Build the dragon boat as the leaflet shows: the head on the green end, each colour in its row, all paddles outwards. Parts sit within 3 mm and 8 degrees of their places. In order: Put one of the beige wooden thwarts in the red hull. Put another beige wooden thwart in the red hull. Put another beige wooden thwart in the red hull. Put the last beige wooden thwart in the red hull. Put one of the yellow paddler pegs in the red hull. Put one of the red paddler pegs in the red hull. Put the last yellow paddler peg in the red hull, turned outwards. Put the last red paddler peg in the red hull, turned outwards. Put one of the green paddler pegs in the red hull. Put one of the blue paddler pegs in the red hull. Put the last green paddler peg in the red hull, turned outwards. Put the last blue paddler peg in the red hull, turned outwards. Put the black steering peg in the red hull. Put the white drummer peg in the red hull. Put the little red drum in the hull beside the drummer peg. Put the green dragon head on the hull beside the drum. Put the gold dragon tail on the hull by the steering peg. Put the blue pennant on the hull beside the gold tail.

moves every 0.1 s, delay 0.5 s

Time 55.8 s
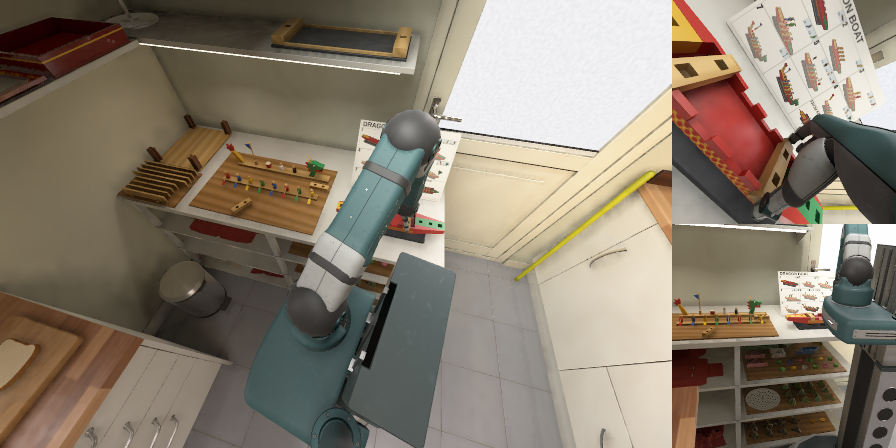C555 R570694393528596491527501596065t515493624i515602625m506545562e529562339 E435555

R490480502500498500500
R483472504500496500500t500501500i500503499
R485477504t500499500i500503499m500499503
Ri500504499m500499506
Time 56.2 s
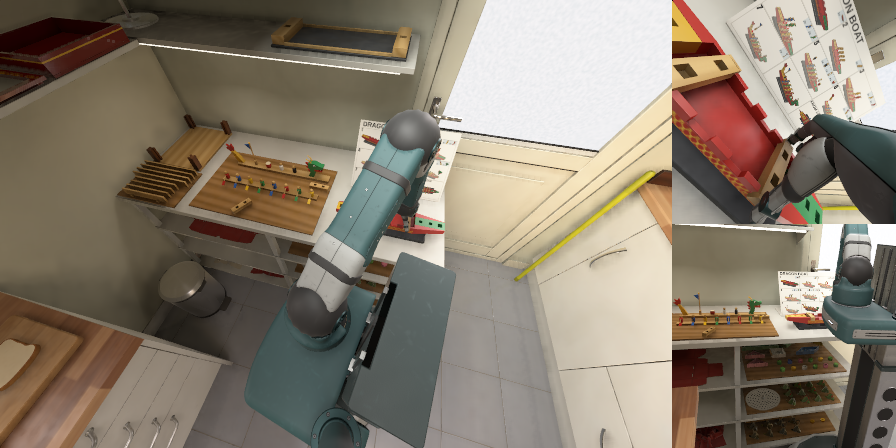C555 R570694393528596491527501596068t515490624i515601625m506545562e528562338 E435555

R499499501i500504499
Ri500504499m500500506
Rm500500506
hold
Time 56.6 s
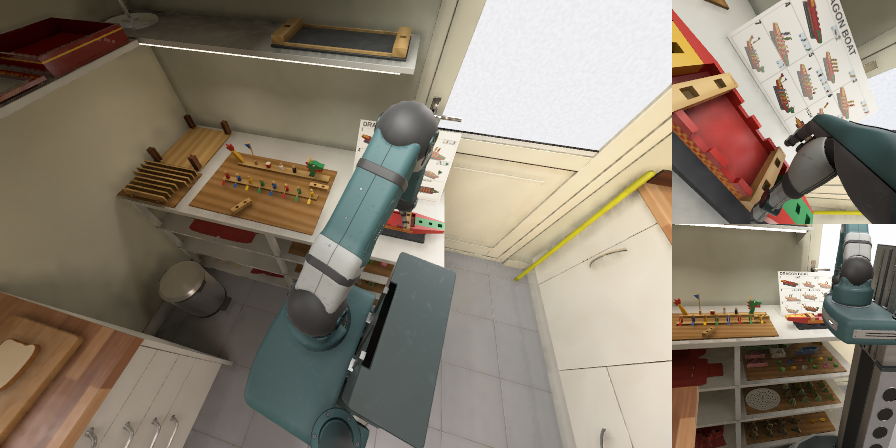C555 R565685394529596492523501597065t515492624i515598626m506545563e523555335 E435555

R495498501500498500500t500509500i500492500m500500503
R478491504500495499500t500513500i500488500
R461485506500491499500t500512500i500488500
R453488507500489499500t500511500i500488500
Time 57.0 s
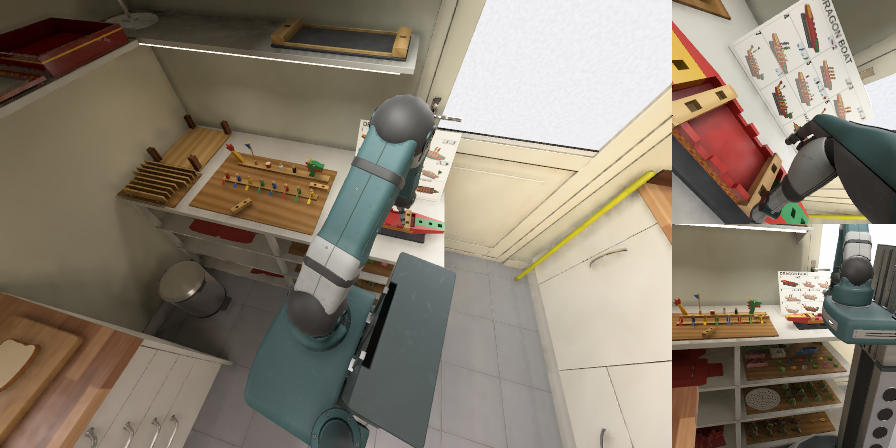C555 R564684394528596492523501597067t515491624i515602625m506543570e523554335 E435555

R450494509500489500500t500513500i500487500
R449497510500488500500t500513500i500488500
R448499509500488500500t500511500i500494500
R447500509500488500500t500507500i500495500
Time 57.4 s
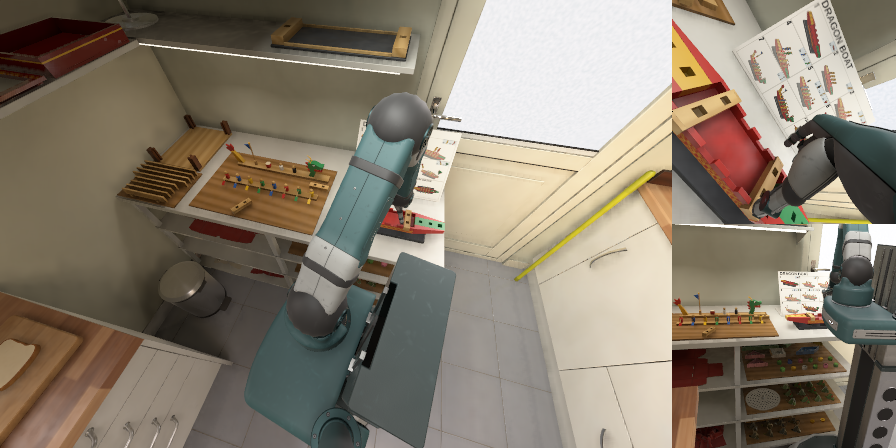C555 R558681395529595494517501598051t515501624i515592625m506543574e517551334 E435555

R447500509500487500500t500502500i500496500
R447501509500487500500t500499500i500498500
R446500509501487500500t501510498i501488498m500500499
R446500509501487500500t500503500i500497500m500501500
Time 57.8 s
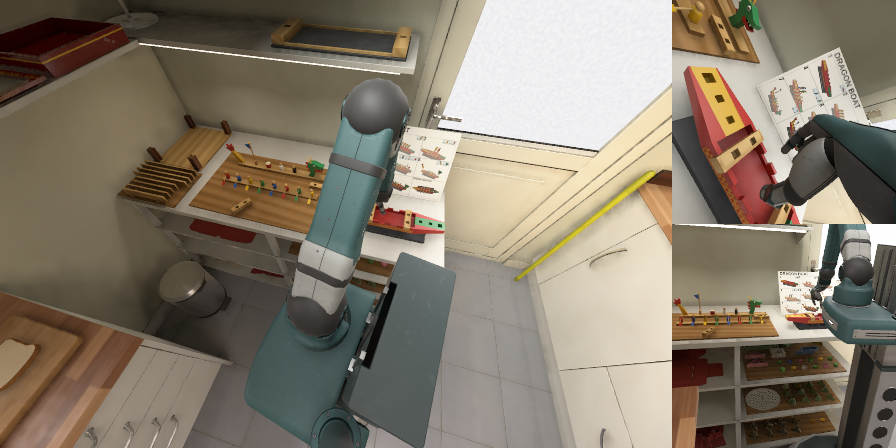C555 R537678399531595499500501600030t515516625i515577625m506543574e508548335 E435555

R447501509500487500500t499500500i500501500m500500501
R447501509500487500500t499496501m500500501
R447503509501487500500t500498500
R447508508501488500500
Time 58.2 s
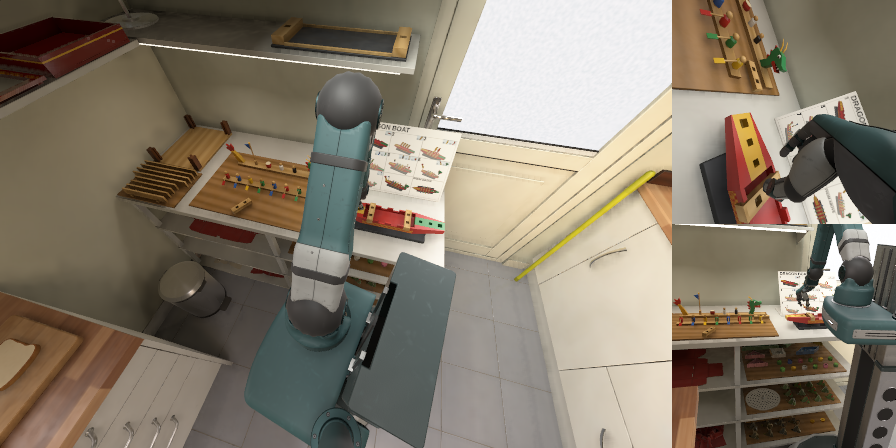C555 R515678403532595505481501598024t515520625i515573625m506543574e498547337 E435555

R450513508501489500500
R454519507500490500500
R460521506500491500500
R469521504501493500500
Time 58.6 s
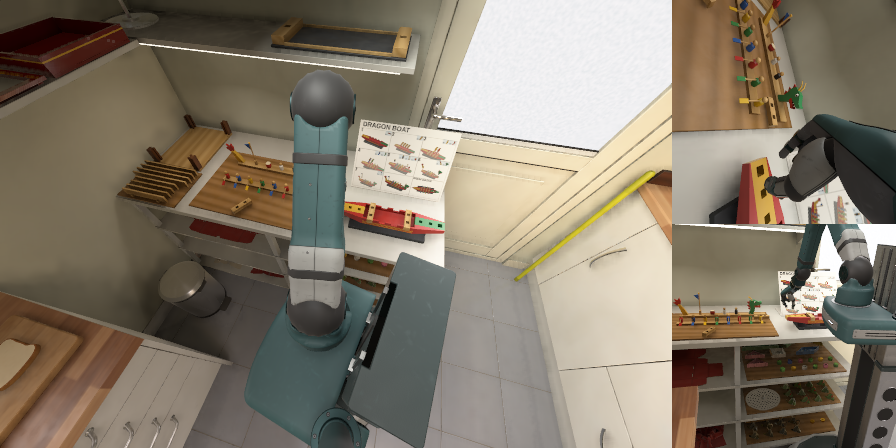C555 R493679407531594512462501593021t515522624i515571625m506543575e488548339 E435555

R477518503501495500500
R485512502
R491507500500499500500
hold
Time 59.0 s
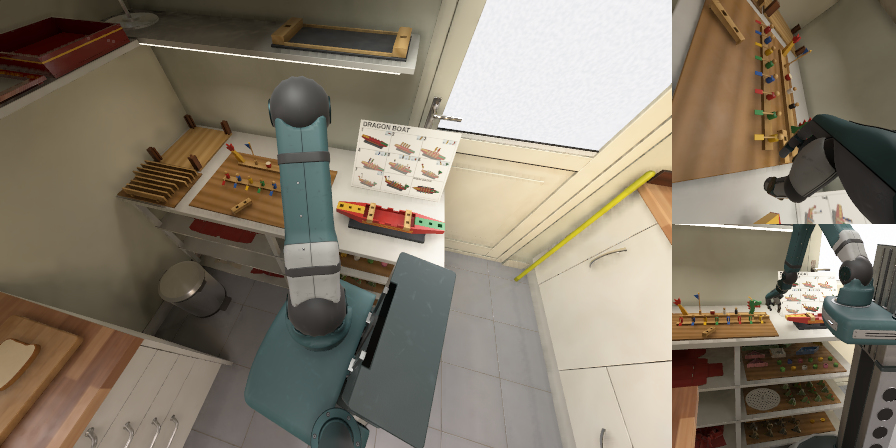C555 R474685411530594517448501585021t515522624i515572625m506543575e479554345 E435555

R498501500
R499500500500500500500
hold
B500500503
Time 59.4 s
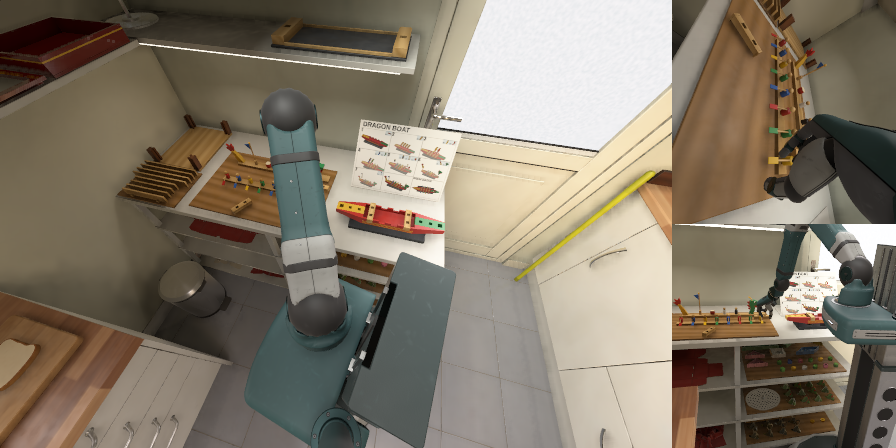C555 R466692412529594520443500582021t515522624i515572625m506543575e476559349 E435555

R500500500 B500500514
B500500532
R499500500 B500500546
B500500550
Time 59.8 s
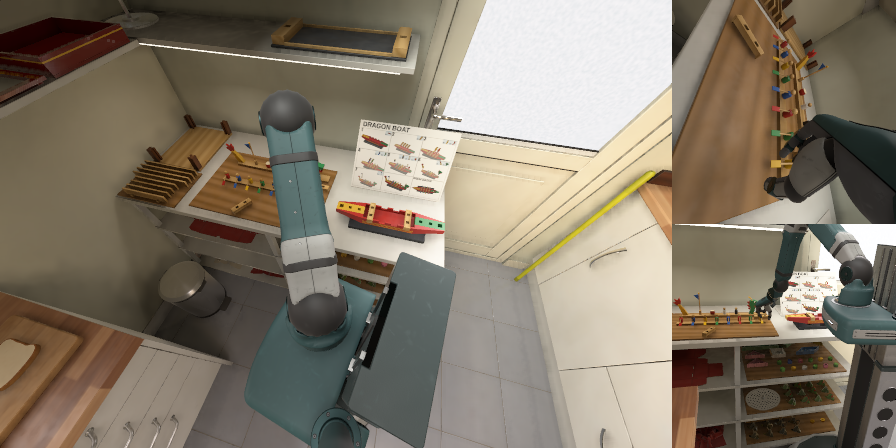C555 R465692412528594520442501582021t515522624i515572625m506543575e475559349 E435555

B500500543
B500500527
B503500509
R501500500 B512500500
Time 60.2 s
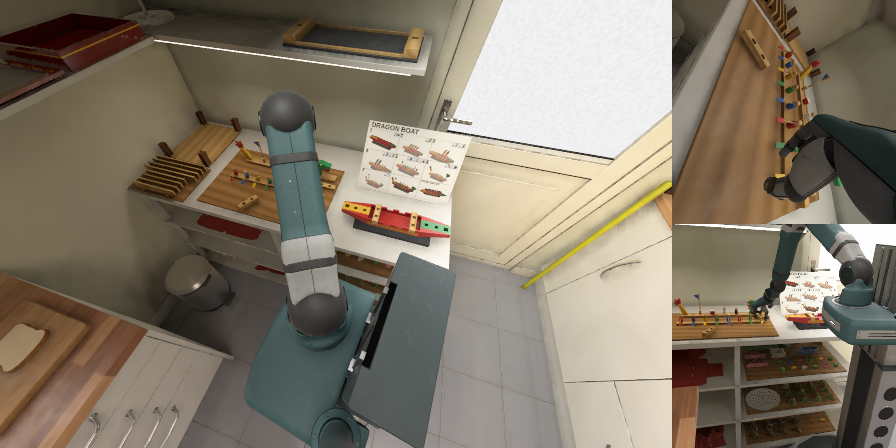C555 R464692412528594520442500582021t515522624i515572625m506543575e475559349 E435555

B525500498
B538500499
B548500500
B556500500
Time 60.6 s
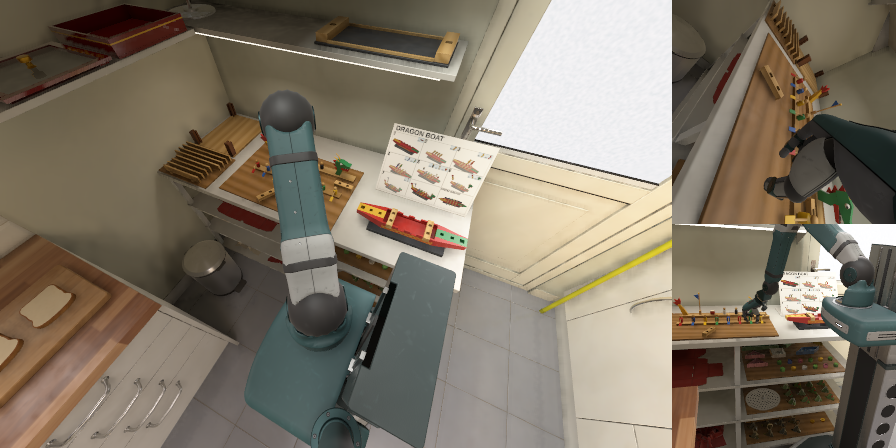C555 R464692412528594520442500582021t515522624i515572625m506543575e475559349 E435555

B560500500
B562500500
B559500500
B552500500
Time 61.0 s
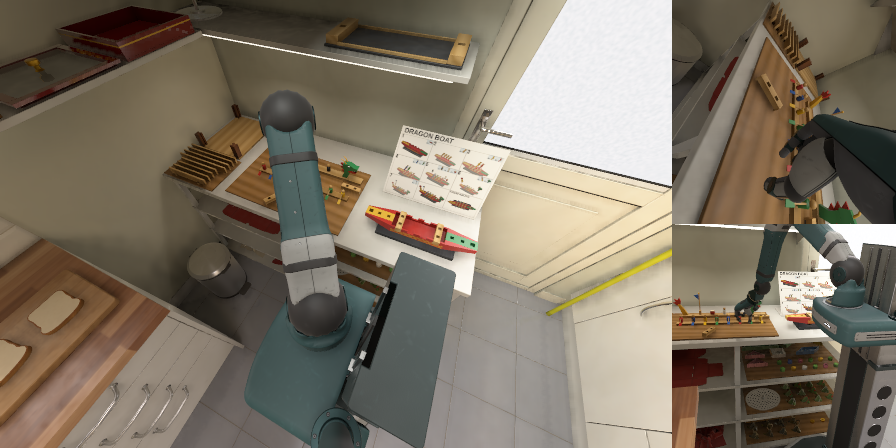C555 R465692412528594520442500582021t515522624i515572625m506543575e475559349 E435555

B543500500
B531500500
B518500500
hold
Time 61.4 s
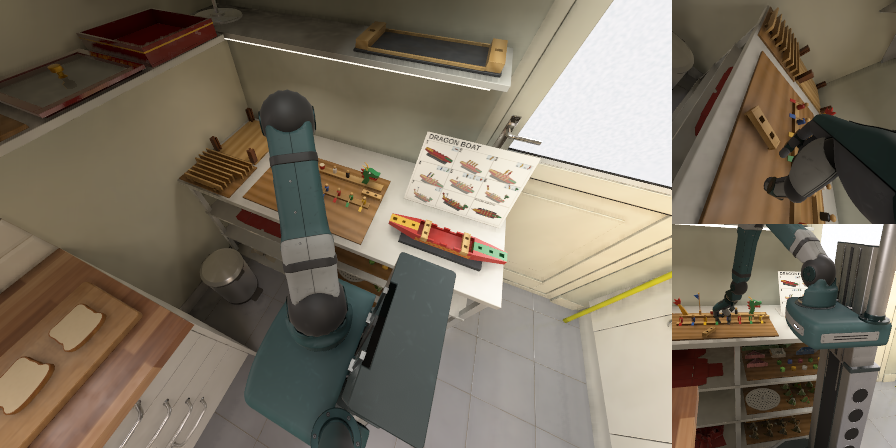C555 R465692412529594520442501582021t515522624i515572625m506543575e476559349 E435555

hold
hold
hold
hold
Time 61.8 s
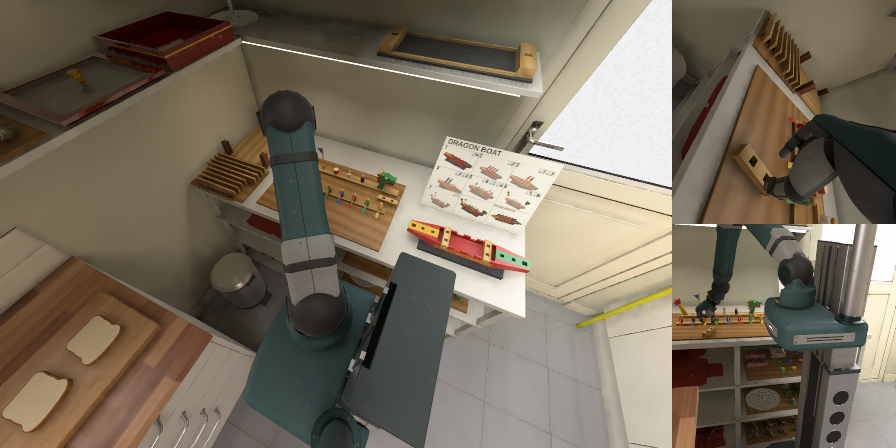C555 R465693412529594519442501582021t515522624i515572625m506543575e476559349 E435555

hold
R501507497
R502516495
R504521498
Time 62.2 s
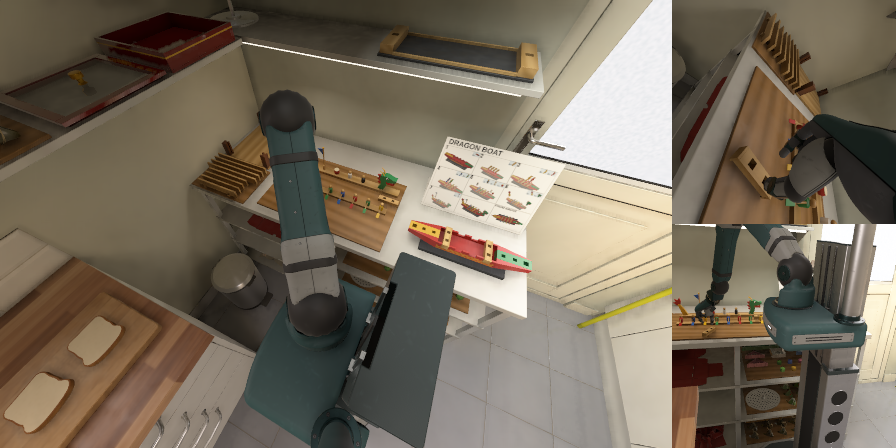C555 R465692412528594520442501582021t515522624i515572625m506543575e476559349 E435555

R505522501500500499500
R505517501
R504511501500501500500
R502505501
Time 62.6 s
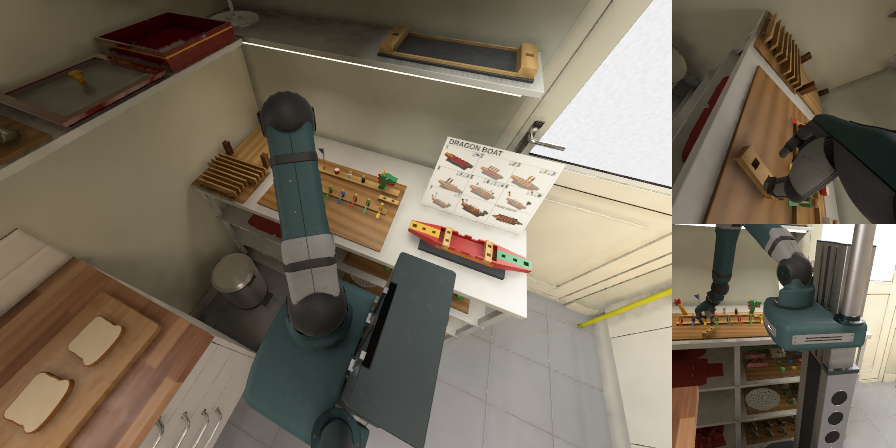C555 R465696411529594520442501582021t515522624i515572625m506543575e475562351 E435555

hold
hold
hold
R500500500
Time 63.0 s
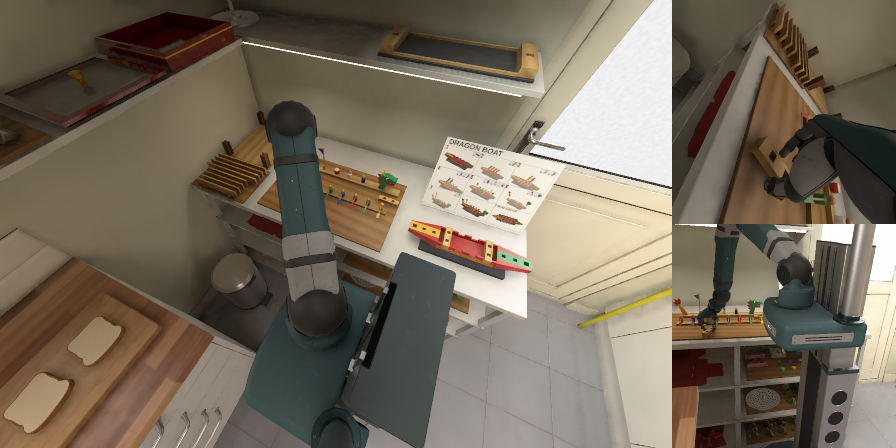C555 R467703412529594519443501582021t515522624i515572625m506543575e475568355 E435555

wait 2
Rt500505500i500496500
R499499500
Rt500505500i500496500
Rt500504500i500496500
Rt500504500i500496500
Rt500504500i500496500
Rt500501500i500501500
